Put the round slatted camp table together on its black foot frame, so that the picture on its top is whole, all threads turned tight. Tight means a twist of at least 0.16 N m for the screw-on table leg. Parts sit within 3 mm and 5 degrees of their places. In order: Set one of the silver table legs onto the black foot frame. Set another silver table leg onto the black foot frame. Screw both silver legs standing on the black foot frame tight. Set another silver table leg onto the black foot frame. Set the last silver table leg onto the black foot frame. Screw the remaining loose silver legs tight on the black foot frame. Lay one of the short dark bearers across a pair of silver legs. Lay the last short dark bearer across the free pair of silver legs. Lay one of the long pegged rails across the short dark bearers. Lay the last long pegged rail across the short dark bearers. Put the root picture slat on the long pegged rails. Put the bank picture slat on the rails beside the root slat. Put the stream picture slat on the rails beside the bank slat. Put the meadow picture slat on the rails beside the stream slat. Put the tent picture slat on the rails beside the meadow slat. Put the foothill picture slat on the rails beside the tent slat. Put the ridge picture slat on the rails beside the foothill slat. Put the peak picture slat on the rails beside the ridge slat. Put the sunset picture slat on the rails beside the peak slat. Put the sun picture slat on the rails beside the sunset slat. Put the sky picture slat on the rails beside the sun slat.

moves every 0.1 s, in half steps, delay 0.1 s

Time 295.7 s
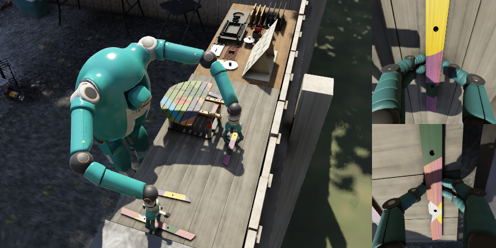C544 R456852454502600504461504408027t500478645i512522646m488522646e391761468 L558851581503600498595496468028t500522646i512477646m488477647e523751635

Rt500512496i500491498m500492498 Lt500488495i500509497m500509497
Rt500524489i500482493m500482494 Lt500476489i500518494m500519493
Rt500531483i500474489m500475490 Lt500466482i500524490m500525489
Rt500529484 Lt500468483i500524490m500525490
Rt500526486m500478491 Lt500474486i500524490
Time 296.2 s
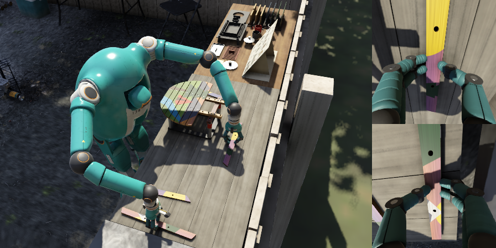C544 R457851454502600504461504408016t500485643i512518645m488518645e390761468 L558850581504600498595495468016t500514643i512481645m488481645e523751635

Ri500479492m500479492 Lt500474486
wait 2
L501482502
R501500502 L501452502
R501476502 L503416498t500472484i500519492m500520492
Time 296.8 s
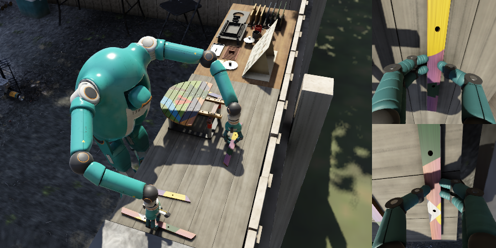C544 R457851454502600504461504408016t500485643i512518645m488518645e390761468 L558849581504600498595496468015t500515644i512483645m488483645e524750635

R504446510500498500500 L502394499
R517422532500488500500t500528484m500481492 L500384500
R530418559500474500500e508458495 L498386501e495428519
R542428582500456500500e525466499 L499384503
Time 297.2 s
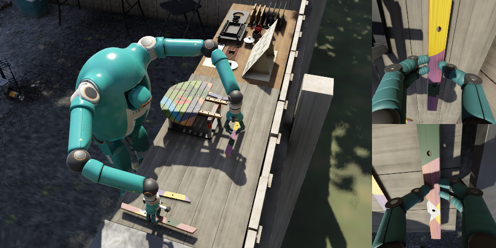C544 R458841457502600504465504406015t500484644i512516645m488516645e389756467 L558828581504600498595495468015t500516644i512484644m488484644e525736641

R550440596501442502500 L499386510503504501500t500470483i500517494m500518493
R552448602501436502500 L491412531503526501500
R553446601500434500500 L484434550500552500500
R552446602500434500500 L481462564498570501500
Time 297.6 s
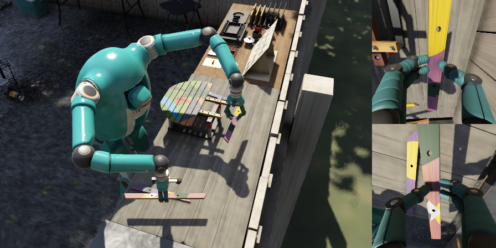C544 R469826477500600504505504400015t500484644i512516645m488516645e397751467 L557804584504600498592495460015t500516644i512484645m488484645e523722648

R552446602500436500500e574484520 L478482568501578502500
R552446602501436502500 L477494569501580502500
R552446599501436502500t500529483i500481493m500482493 L477494566500580500500
R553446601500436500500 L481494564500576500500
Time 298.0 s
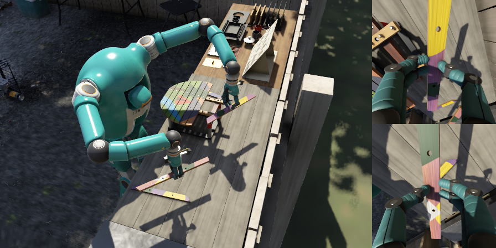C544 R480814500498600504553504415015t500484644i512516645m488516645e413748472 L552798599502600496556496417015t500516644i512483645m488484645e520719665

R552448602500436500500 L480492559501568502500e479490553
R548450597500438500500 L483494548501550502500
R545452587500444500500 L489496535500532500500
R536464569500466500500 L494500520500514500500
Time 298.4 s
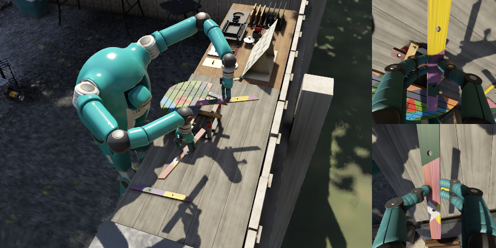C544 R492802522496600502587504450015t500484644i512516645m488516645e431744482 L548796612501600496509496401015t500516644i512483645m488484645e515717678

R523476549502486499500e536482532 Lt500470482
R512488523 L500500500501500502500
hold
R500500500
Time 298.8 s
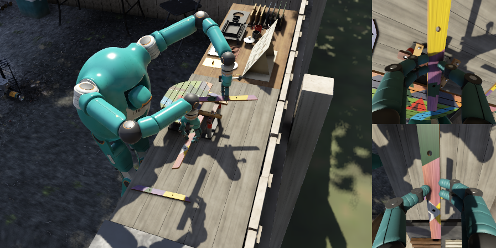C544 R497796533496600502594504466015t500484644i512516645m488516645e439740489 L547796614500600496503496400015t500516644i512483645m488484645e514717680

R500500500500500500500
hold
B499502500
B498506500
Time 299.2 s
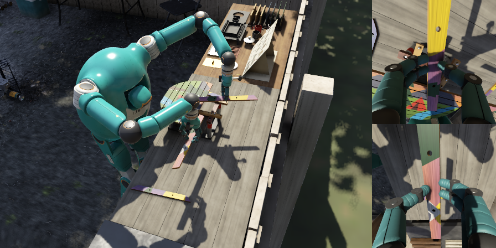C544 R498796533496600502594504466015t500484644i512516645m488516645e439740490 L547796614500600496503496400015t500516644i512483645m488484645e515717680

L500500500 B498511500
B497516500
B495519501
B494523501
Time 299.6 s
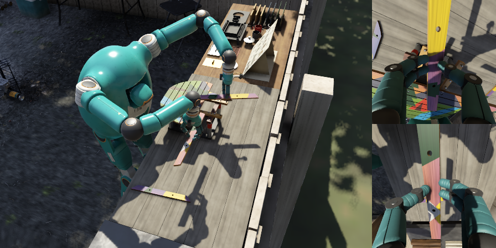C544 R499797539496600502594504466015t500484644i512516645m488516645e441740494 L549796619500600496503496400015t500516644i512483645m488484645e516717684

Lt500470481 B493526500
Rt500530482 B493529500
B492532500
B491534501
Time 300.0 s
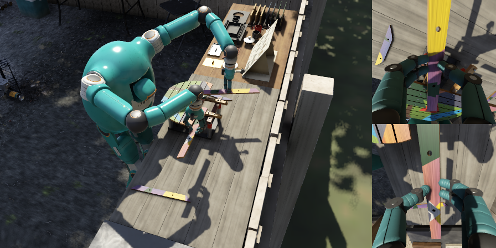C544 R503796551496600502594504466015t500484644i512517645m488517645e444740505 L552796631500600496503496400015t500516644i512483645m488484645e519717695

B491535501
B491536500
B491537500
R500500500 Lt500470480i500517494m500518494 B491537501
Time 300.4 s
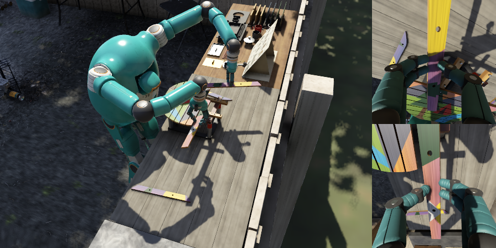C544 R508796566496600502594504466015t500484644i512517645m488517645e449740520 L557796647500600496503496400015t500516644i512483645m488483645e524717711

B491537501
B491536500
B492533500
Li500519493m500521492 B492531500
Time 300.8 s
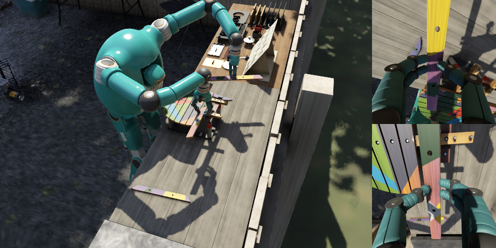C544 R513796583496600502594504466015t500484644i512517645m488517645e455740537 L562796664500600496503496400016t500515643i512482646m488482646e529717727

B493529501
B493526501
B494523500
Ri500481493m500482494 B495519500
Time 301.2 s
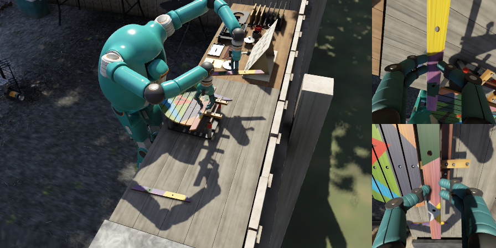C544 R517796595496600502594504466015t500484644i512517645m488517645e459740549 L566796676500600496503496400016t500515643i512482646m488482646e533717740

B496515500
B498511500
B499507500
hold
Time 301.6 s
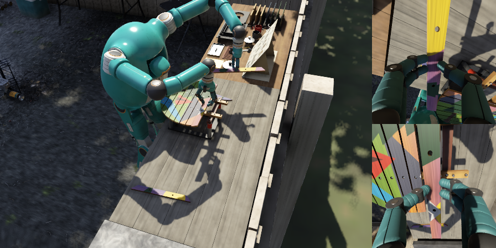C544 R519796601496600502594504466016t500485643i512517646m488517646e461740556 L568796682500600496503496400016t500515643i512482646m488482646e535717747

hold
R499500503501500502500
R504502521502500508500
R510508543505500516500
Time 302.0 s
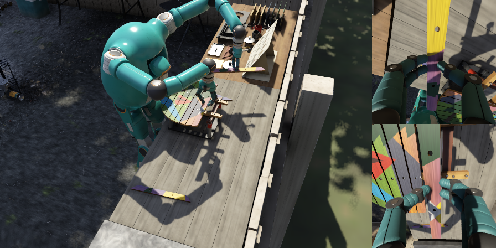C544 R519797602495600503594506466016t500485643i512517646m488517646e461740557 L568796682500600496503496400016t500515643i512482646m488482646e535717748

R516518561506500522500
R515530566508500525500
R509540546506502517500
R504542521
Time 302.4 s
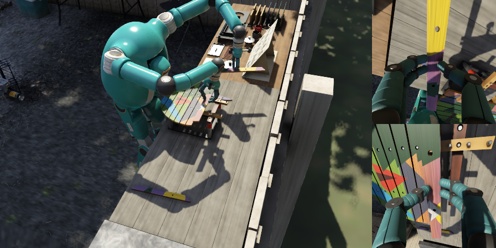C544 R522801615478597508591523467016t500485643i512517646m488518646e471744569 L568796682500600496503496400016t500515643i512482646m488482646e535717748

R500526507
R500508500502500499500
hold
hold
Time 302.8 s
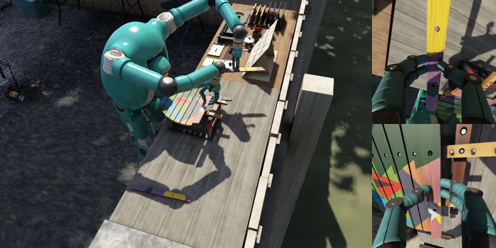C544 R522806616477597509591524467016t500485643i512517646m488518646e472748572 L568796682500600496503496400016t500515643i512482646m488482646e535717748

hold
R498502501497500495500
R495504503495500489500
R494504501496500490500
R496506500497500495500
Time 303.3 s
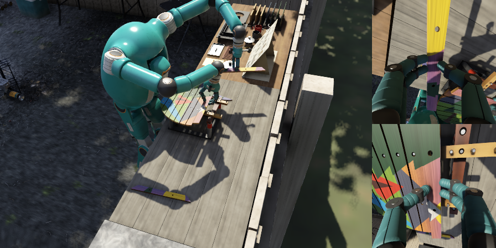C544 R521807617481598507592520466016t500485643i512517646m488518646e471748570 L568796682500600496503496400016t500515643i512482646m488482646e535717748

R498508501
R500508500
R500508500
R500508500
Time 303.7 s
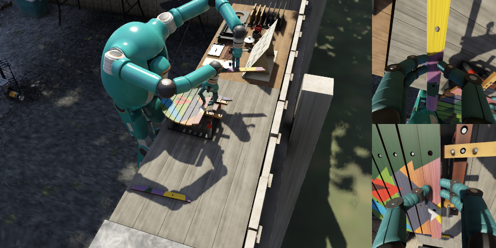C544 R521808617484598506592517466016t500485643i512517646m488518646e471748570 L568796682500600496503496400016t500515643i512482646m488482646e535717748

R500508500
R500506500
R500506500
R500508500
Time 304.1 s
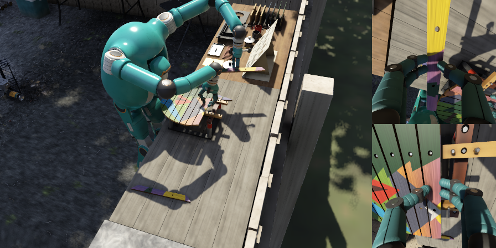C544 R521810617484598506592517466016t500485643i512517646m488518646e471749570 L568796682500600496503496400016t500515643i512482646m488482646e535717748

Rt500530481
hold
hold
Rt500516492i500490497m500490497
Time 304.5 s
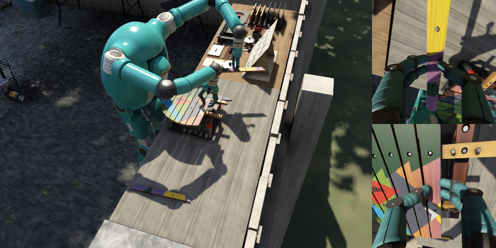C544 R521811617484598506592518466016t500485643i512518646m488518646e471750570 L568796682500600496503496400016t500515643i512482646m488482646e535717748

R500500500t500499500i500499500m500499500
Rt500498500i500501500m500501500
Rt500498500i500502500m500502500
hold
Rt500499500
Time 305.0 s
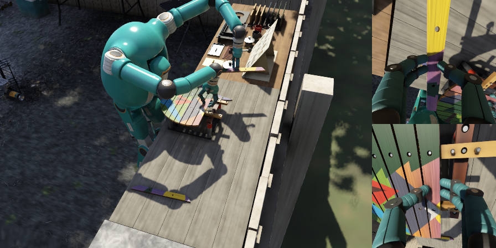C544 R521811617483598506592518466019t500483643i512519646m488520646e471750570 L568796682500600496503496400016t500515643i512482646m488482646e535717748

R500496500t500496501i500504500m500504500
R500472500t500489502i500507500m500507500
R499448494t500489502e496466490 L498500497500502500500
R485444467501494497500t500493501e481462469 L486500478498512501500
R468458435499484498500i500502500m500502500 L475500455497526499500
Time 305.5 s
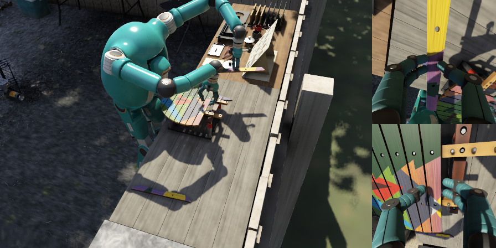C544 R521805616484598506592517466033t500475645i512525646m488525646e471746569 L568796682500600496503496400016t500515643i512482646m488482646e535717747

R454478409499470498500 L461502432496548500500
R447494394501458497500 L453504419494568501500
R444500389500454496500 L451504413492580502500
R444502389500452496500t500499500 L449502409491584505500
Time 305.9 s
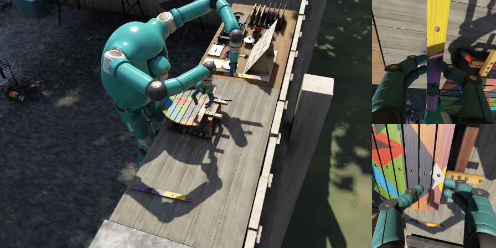C544 R512799598485599502598515486038t500472645i512527646m488527646e459742555 L560797668497600493469493405016t500515643i512482646m488482646e539719740

R445502391501452497500e414488440 L449502409493584507500e520510425
R445502391500452496500e412484448 L449502409493584507500e515512418
R445502391500452496500e406488454 L449502409493584507500e513518410
R446508392502452496500e407492463 L449502409495582508500
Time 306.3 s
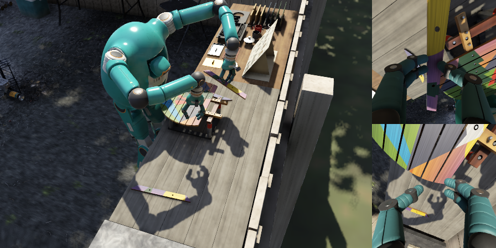C544 R499800573489599498597511522038t500471645i512527646m488527646e439740541 L549798648488599493418486444016t500515643i512482646m488482646e543722723

R448530396502454496500e412500472 L449504409496584509500
R450548399500456496500 L451504408498582508500
R452558403501458497500 L451510413500574507500
R452560403502458496500 L453518419500564507500
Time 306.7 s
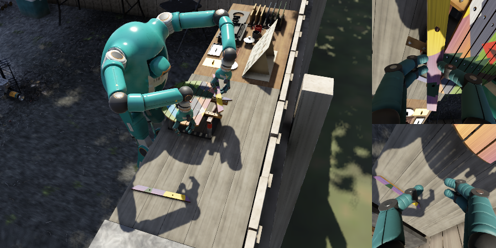C544 R487806550494600496584507554039t500471645i512527646m488527646e420740534 L538798628479598501402479503016t500515643i512482646m488482646e543727700

R450560404502456496500 L469530446499538503500
R450560404502456496500 L486538473
R453560404502458496500 L496526493
R453562404501458497500e471512499 L499510498
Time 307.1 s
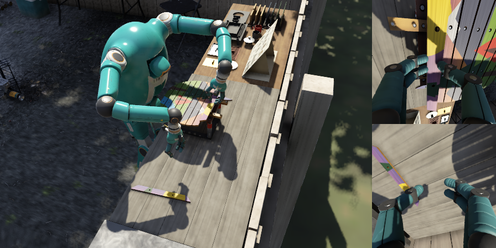C544 R477819529497600497562504578039t500471645i512527646m488527646e406743533 L531804615478597508408477533016t500515643i512482646m488482646e539733683

R453560404502458499500
R451560405503460498500
R456562412502468499500
R462564422500478500500
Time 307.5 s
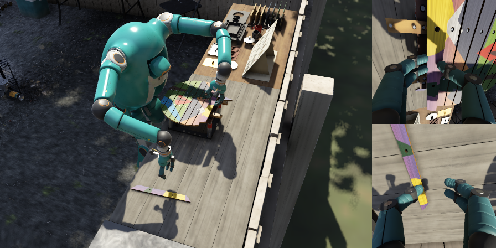C544 R466832507500600500535500594039t500471645i512527646m488527646e402748533 L530806615478597508408477532016t500515643i512482646m488482646e539734683

R477558451499488498500 L501500502
R488548477
R496528493
hold
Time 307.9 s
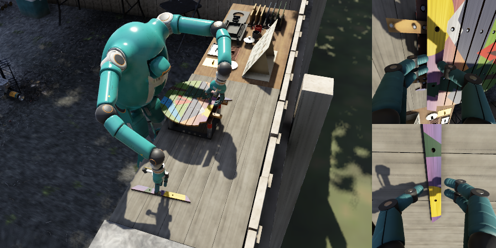C544 R460845496500600500526499597039t500471645i512527646m488527646e404756534 L531806615478597508408477532016t500515643i512482646m488482646e539734683

hold
hold
R500500500 L500500500501500502500
R498502501498500501500 L499504498504502500500
